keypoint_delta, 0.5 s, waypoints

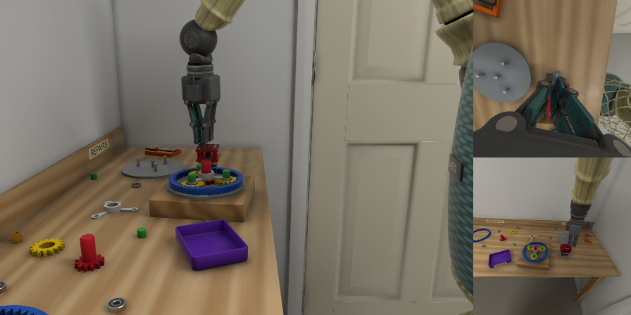R -82 199 987, 2 100 6, 94 0 -35, 6. Camera 295, 0 25 97, 100 0 0

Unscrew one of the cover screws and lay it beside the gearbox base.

R493500499495500471473501519
